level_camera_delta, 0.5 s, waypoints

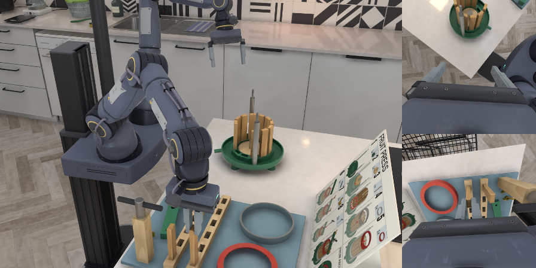R -25 646 708, 0 100 0, -94 0 34, 10. L 99 514 1473, 10 92 -39, -97 -1 -26, 110. Base. Camera 789, -1 49 87, 100 1 0

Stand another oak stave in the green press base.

R520470560500500500490 L500500501 B500500500
